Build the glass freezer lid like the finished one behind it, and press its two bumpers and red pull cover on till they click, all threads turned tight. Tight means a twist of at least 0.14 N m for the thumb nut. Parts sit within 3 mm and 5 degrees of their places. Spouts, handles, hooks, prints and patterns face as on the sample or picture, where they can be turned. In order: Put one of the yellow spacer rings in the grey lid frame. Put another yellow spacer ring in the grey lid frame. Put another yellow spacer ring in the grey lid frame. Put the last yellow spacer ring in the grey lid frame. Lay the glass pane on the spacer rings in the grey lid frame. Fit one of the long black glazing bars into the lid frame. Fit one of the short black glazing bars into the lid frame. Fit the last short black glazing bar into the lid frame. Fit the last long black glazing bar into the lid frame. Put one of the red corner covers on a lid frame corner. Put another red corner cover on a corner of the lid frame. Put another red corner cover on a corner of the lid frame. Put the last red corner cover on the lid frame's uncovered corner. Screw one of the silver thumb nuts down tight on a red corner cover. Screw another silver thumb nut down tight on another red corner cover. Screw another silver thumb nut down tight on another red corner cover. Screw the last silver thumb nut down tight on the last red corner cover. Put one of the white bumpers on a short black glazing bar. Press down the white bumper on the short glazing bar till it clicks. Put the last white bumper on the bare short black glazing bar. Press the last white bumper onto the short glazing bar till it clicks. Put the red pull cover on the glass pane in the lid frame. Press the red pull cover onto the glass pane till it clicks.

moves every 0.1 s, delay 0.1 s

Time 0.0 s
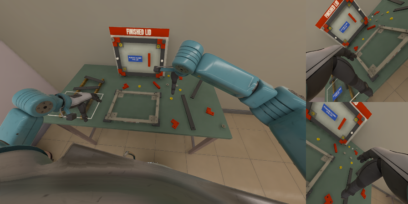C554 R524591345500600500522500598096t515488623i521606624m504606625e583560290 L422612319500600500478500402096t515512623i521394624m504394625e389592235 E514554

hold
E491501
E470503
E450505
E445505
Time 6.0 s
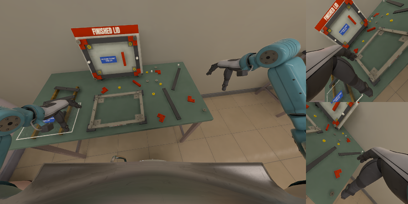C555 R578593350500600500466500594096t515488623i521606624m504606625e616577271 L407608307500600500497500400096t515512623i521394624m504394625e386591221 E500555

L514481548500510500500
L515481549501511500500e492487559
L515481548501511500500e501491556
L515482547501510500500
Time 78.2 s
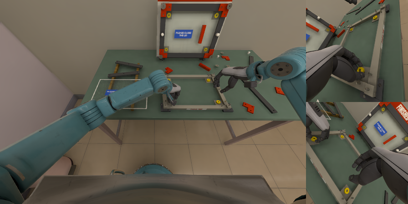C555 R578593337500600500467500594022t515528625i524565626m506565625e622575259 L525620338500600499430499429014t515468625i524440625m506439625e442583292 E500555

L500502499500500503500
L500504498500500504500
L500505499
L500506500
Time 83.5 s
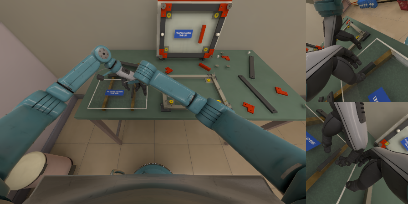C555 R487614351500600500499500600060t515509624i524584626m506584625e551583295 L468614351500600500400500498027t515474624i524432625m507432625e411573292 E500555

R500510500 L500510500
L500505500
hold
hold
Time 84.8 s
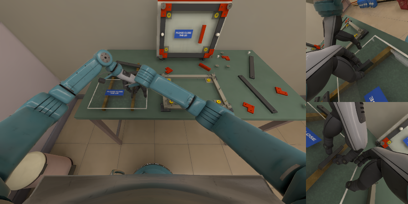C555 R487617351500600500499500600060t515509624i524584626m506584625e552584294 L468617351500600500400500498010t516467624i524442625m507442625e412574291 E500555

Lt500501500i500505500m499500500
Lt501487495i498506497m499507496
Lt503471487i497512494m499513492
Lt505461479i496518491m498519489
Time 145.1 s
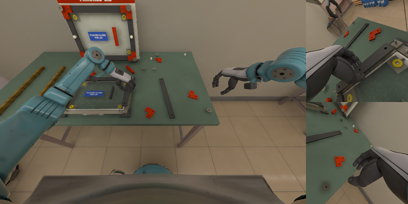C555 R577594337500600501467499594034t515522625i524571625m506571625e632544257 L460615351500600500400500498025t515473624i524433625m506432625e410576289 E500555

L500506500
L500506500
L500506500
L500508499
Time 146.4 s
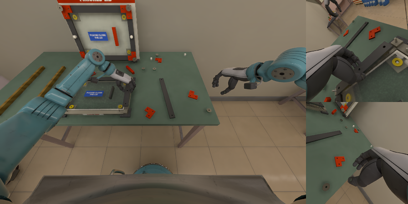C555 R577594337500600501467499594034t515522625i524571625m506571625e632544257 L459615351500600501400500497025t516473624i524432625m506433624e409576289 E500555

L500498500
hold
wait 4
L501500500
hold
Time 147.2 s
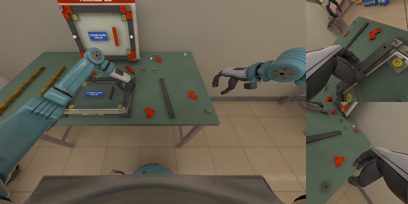C555 R577594337500600501467499594034t515522625i524571625m506571625e632544257 L460615351500600501400500497025t516473624i523432625m506433624e409576289 E500555

hold
hold
L500500500500502499500t499488497
L500501500500503497500
L500503500499503497500
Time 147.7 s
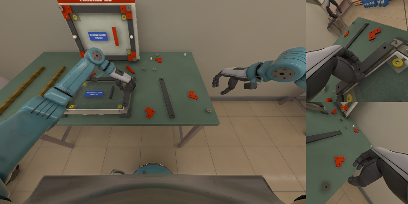C555 R577594337500600501467499594034t515522625i524571625m506571625e632544257 L460615351501600501400501499025t515473624i523433625m506433625e410576289 E500555

L500505500499502498500
L500505500
L500506500
L500506500
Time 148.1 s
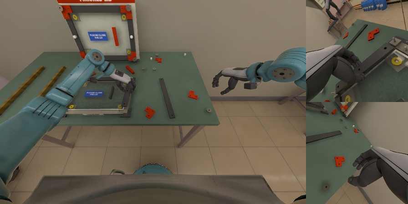C555 R577594337500600501467499594034t515522625i524571625m506571625e632544257 L460617351504600500400504501025t514473624i523433625m506432625e411577289 E500555

L500507500
L500500501500500500500
L500500500
L500500500
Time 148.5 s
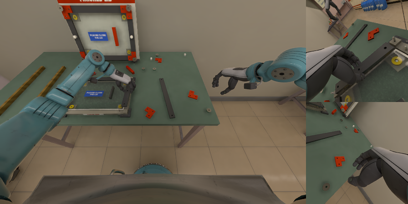C555 R577594337500600501467499594034t515522625i524571625m506571625e632544257 L460617351504600500400504501025t514473624i523433625m506433624e411577289 E500555

hold
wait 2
Lt502488498
L500497500
L500494500
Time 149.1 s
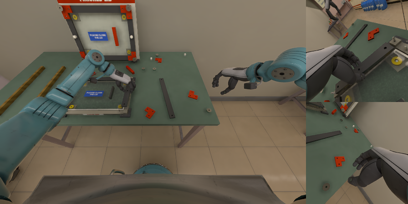C555 R577594337500600501467499594034t515522625i524571625m506571625e632544257 L460617351504600500400504501025t515473624i523433625m506433624e410577289 E500555

hold
L500498500
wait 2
L500500500500499501500
L500500499501498502500
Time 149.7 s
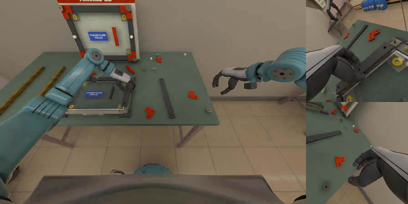C555 R577594337500600501467499594034t515522625i524571625m506571625e632544257 L460615351504600500400504501025t515473625i523433625m506433624e410577289 E500555

L500501499501497502500
L500503499
L499505500500500501500
L499506500
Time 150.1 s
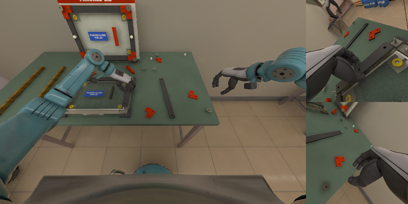C555 R577594337500600501467499594034t515522625i524571625m506571625e632544257 L460616351501600501400501498025t515473625i523433625m506433624e410577288 E500555

L500506500
L500506500
L500506500
L500506500
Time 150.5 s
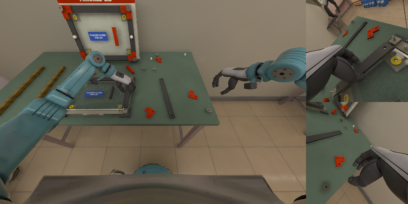C555 R577594337500600501467499594034t515522625i524571625m506571625e632544257 L459619351501600501400501498025t515473625i523433625m506433624e410578288 E500555

L501506500
L501506500
L500500500
hold
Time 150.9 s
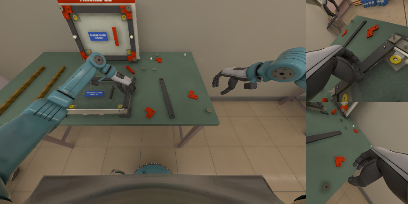C555 R577593337500600501467499594034t515522625i524571625m506571625e632544257 L459620352501600501400501498025t515473625i523433625m506433624e410578288 E500555

hold
hold
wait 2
L500499500
L500495500t500488496m500505499
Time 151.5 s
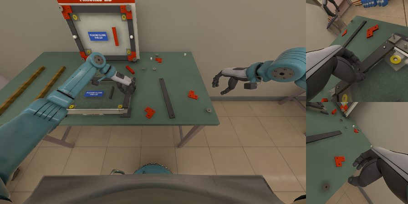C555 R577594337500600501467499594034t515522625i524571625m506571625e632544257 L459620351501600501400501499025t515473625i523433625m506433624e410578288 E500555

L500490500
L500489500
L500490500
L500494500
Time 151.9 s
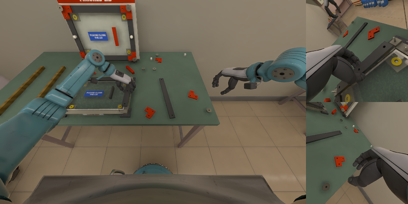C555 R577594337500600501467499594034t515522625i524571625m506571625e632544257 L460616351501600501400501499025t515473624i523433625m506432625e410577289 E500555

hold
hold
L500500500501500499500
L500500499504499497500
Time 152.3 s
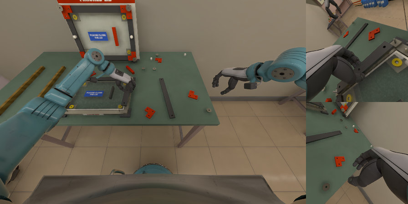C555 R577594337500600501467499594034t515522625i524571625m506571625e632544257 L460615351501600502400501499025t514473624i523433625m506432625e409577288 E500555

L499501499508499496500
L499503499506499497500
L500505499
L501506500
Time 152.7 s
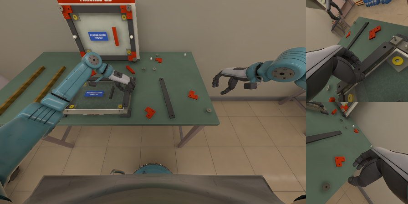C555 R577594337500600501467499594034t515522625i524571625m506571625e632544257 L460616351505599509400505497025t514473624i523433625m506432625e407580285 E500555

L500506500
L500506500
L500506500
L500506500
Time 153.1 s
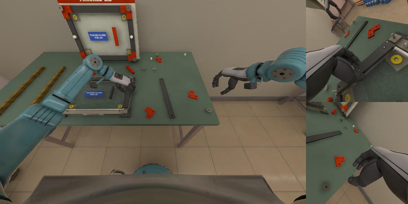C555 R577594337500600501467499594034t515522625i524571625m506571625e632544257 L460619351505599509400505497025t514473624i523433625m506432625e407581284 E500555

L500505500
L500505500
L500508500
L500500500t502489498m500506498
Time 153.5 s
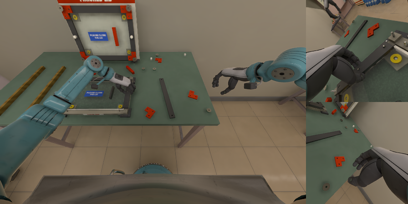C555 R577593337500600501467499594034t515522625i524571625m506571625e632544257 L460620352505599509400505497025t515473624i523433625m506432625e407581285 E500555

hold
hold
hold
hold
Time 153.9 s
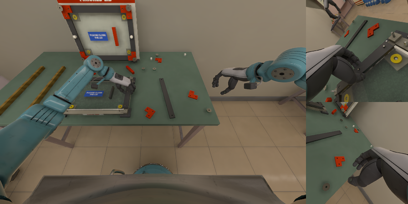C555 R577594337500600501467499594034t515522625i524571625m506571625e632544257 L460620351505599509400505497025t515473624i523433625m507432625e407581285 E500555

hold
L500496499
L500491499
L500489500
L500490500
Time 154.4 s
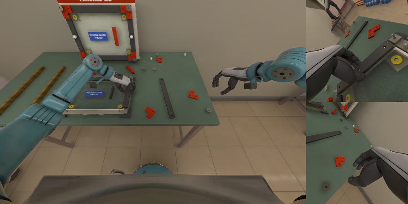C555 R577594337500600501467499594034t515522625i524571625m506571625e632544257 L460617351505599509400505497025t515473624i523433625m507432625e407580285 E500555

hold
hold
hold
L500500501497501501500
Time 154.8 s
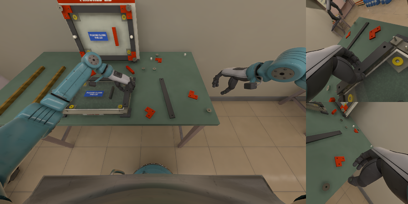C555 R577594337500600501467499594034t515522625i524571625m506571625e632544257 L460616351505599509400505497025t515473624i523433625m507433625e407580285 E500555

L500500502495501501500
hold
L500500501499500501500
L500500500
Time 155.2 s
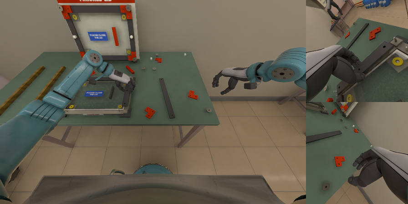C555 R577594337500600501467499594034t515522625i524571625m506571625e632544257 L459616351504600504400504498025t515473624i523433625m507433625e409578287 E500555

hold
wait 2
L500500500500501500500
L500501500
L500503500
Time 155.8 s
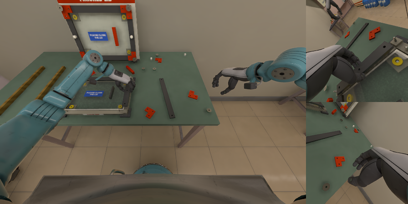C555 R577594337500600501467499594034t515522625i524571625m506571625e632544257 L459616351504600504400504499025t515473624i523433625m507433625e409578287 E500555

L500505500
L500506500
L500506500
L500506499
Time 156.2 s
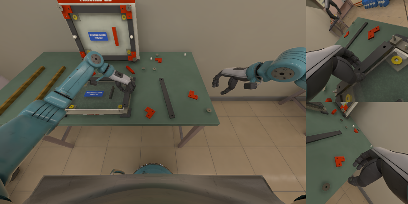C555 R577594337500600501467499594034t515522625i524571625m506571625e632544257 L459618351504600504400504499025t515473624i523433625m507433625e409579287 E500555

L500506499
L500506500
L500506500
L500507500
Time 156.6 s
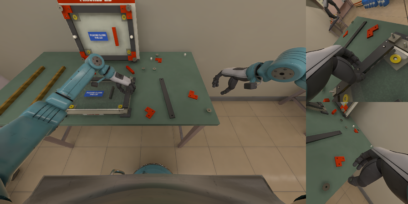C555 R577593337500600501467499594034t515522625i524571625m506571625e632544257 L459620351504600504400504499025t516473624i523433625m507433625e409580287 E500555

L500500500
hold
hold
hold
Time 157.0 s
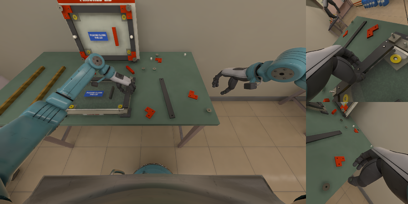C555 R577594337500600500467499594034t515522625i524571625m506571625e632544257 L460620351503600504400503499025t516473624i523433625m507433625e409579287 E500555

hold
hold
Lt500491498i500504499m499505498
Lt500497500i500501500m500502500
Lt500501500i500499500m500499500
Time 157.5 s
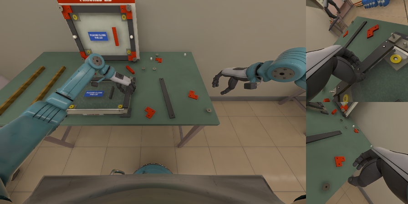C555 R577594337500600501467499594034t515522625i524571625m506571625e632544257 L460620351504600504400504499025t515473624i524432625m506433625e409580287 E500555

Lt500501500i500499500m500498500
Lt500502500i500498500m500498500
Lt500503500i500498500m500498500
Lt500503500i500497500m500498500
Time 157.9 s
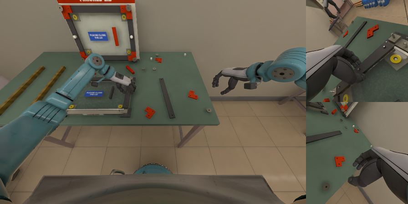C555 R577594337500600501467499594034t515522625i524571625m506571625e632544257 L460620351504600504400504499030t515475624i524430625m507430625e409580287 E500555

Lt500503500i500499500
Lt500503500
hold
L500499500
L501487500
L504474500t500502500i500498500m500498500
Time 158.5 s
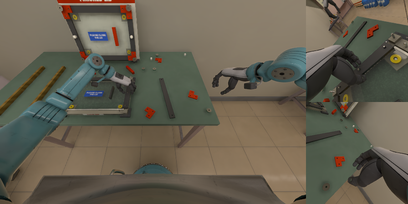C555 R577594337500600501467499594034t515522625i524571625m506571625e632544257 L460619351504600504400504499035t515478624i524429625m507429625e409579287 E500555

L517468500499498500500
L532470499499497500500
L545480499499496501500
L552491499499496501500
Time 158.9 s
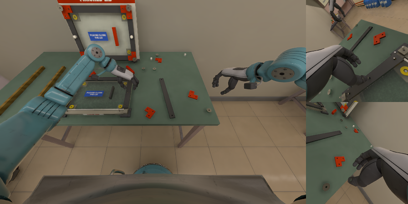C555 R577594337500600501467499594034t515522625i524571625m506571625e632544257 L469607351503600503400503496038t515480624i524427625m507427625e414576291 E500555

L555498498499496500500
L555500498499496500500
L555500498499496500500
L555500498499496500500
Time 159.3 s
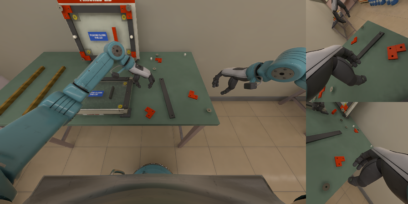C555 R577594337500600501467499594034t515522625i524571625m506571625e632544257 L492606351502600501401502490038t515480624i524427625m507427625e428575296 E500555

L554504498499496501500
L550509499500497501500
L538519499500497500500
L523527499
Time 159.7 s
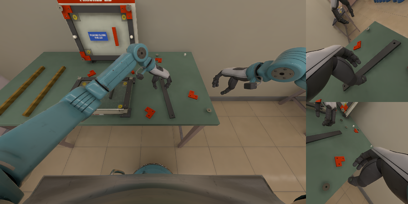C555 R577594337500600501467499594034t515522625i524571625m506571625e632544257 L511608351500600500401500485038t515480624i524427625m507427625e441574298 E500555

L510528499500499500500
L503522500e501503498
L501513500e498500500
hold
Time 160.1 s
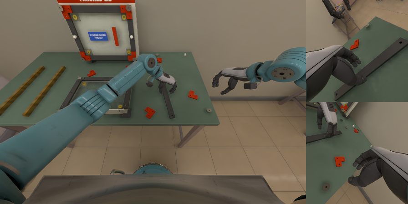C555 R577594337500600501467499594034t515522625i524571625m506571625e632544257 L518619350500600500401500483038t515480624i524427625m507427625e446576296 E500555

hold
hold
L501503500
L502506501e500498501
L502509501e500498501
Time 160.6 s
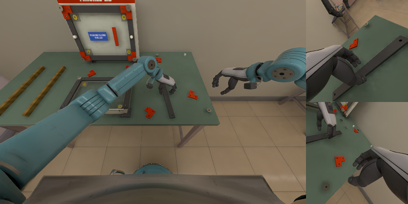C555 R577594337500600501467499594034t515522625i524571625m506571625e632544257 L518620351501600500401501483038t515480624i524427625m507427625e446576296 E500555

L500510501e499499500
L500508500
L500505500t500497500i500503500m500503500
L500503500t500495500i500505500m500505500
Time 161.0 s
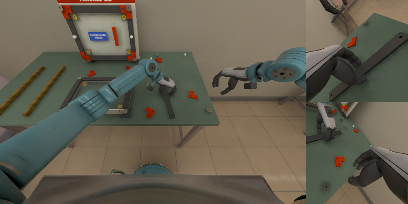C555 R577593337500600501467499594034t515522625i524571625m506571625e632544257 L518624351500600500401500483038t515480624i524427625m507427625e447575297 E500555

L500502500t500495500i500505500m500505500
Lt500495500i500505500m500505500
Lt500496500i500505500m500505500
Lt500495500i500505500m500505500
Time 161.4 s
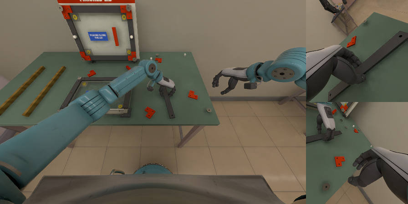C555 R577593337500600501467499594034t515522625i524571625m506571625e632544257 L518624351500600500401500483029t515476624i524432626m507432625e447576297 E500555

Lt500497499i500501499m500501499
Lt501491498i500503499m500502499
Lt501486496i499505498m499504497
Lt501486497m499506498
L500494500t501486497i499507498
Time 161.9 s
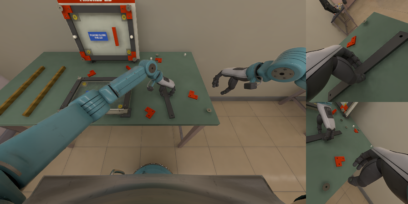C555 R577594337500600501467499594034t515522625i524571625m506571625e632544257 L518624351500600500401500483025t515474624i524434625m506434625e447576296 E500555

L500482500
L496468499500496499500t501487497
L489459497500489500500m500507498
L478462494500484500500
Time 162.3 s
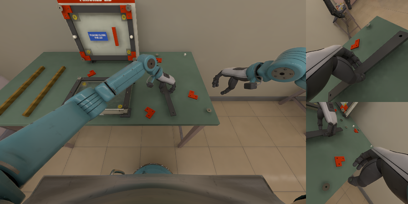C555 R577593337499600501467499594034t515522625i524571625m506571625e632544257 L516613350500600500403500476025t515474624i524434625m506434625e441574298 E500555

L466474490500482500500
L456488487499481499500
L453496486499481499500
L452499486499481500500
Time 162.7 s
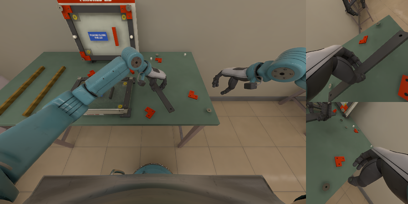C555 R577593337499600501467499594034t515522625i524571625m506571625e632544257 L499606345501600500413501451025t515474624i524434625m506434625e422578293 E500555

L453500486499481500500e456506480
L453500486500481500500
L452500486500481500500
L452500486499481500500
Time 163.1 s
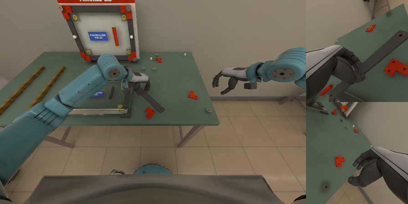C555 R577594337499600501467499594034t515522625i524571625m506571625e632544257 L479606339501600501430501429025t515474624i524434625m506434625e404580283 E500555

L452500486499481500500
L452500486499481501500
L452500486499481501500
L453500486500482500500
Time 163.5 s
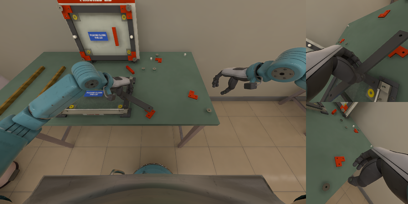C555 R577594337499600501467499594034t515522625i524571625m506571625e632544257 L459606332501600500453500412025t515474624i524434625m506434625e390579271 E500555

L452500486500482500500
L452500486500481500500
L452500486500481500500
L453501486499481501500
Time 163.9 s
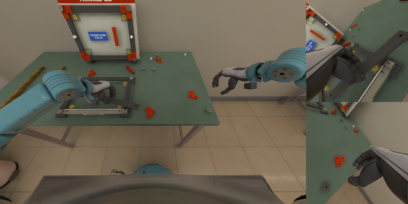C555 R577594337499600501467499594034t515522625i524571625m506571625e632544257 L439606326501600501479501402025t515474624i524434625m506434625e377573256 E500555

L452502486499481501500
L457506487500485500500e478467470
L464512489500490500500
L475518492
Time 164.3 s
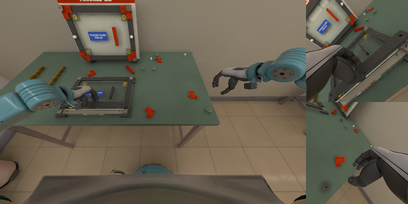C555 R577593337500600501467499594034t515522625i524571625m506571625e632544257 L421609320501600501501501400025t515474624i524434625m506434625e368561243 E500555

L487520496
L496516499
hold
hold
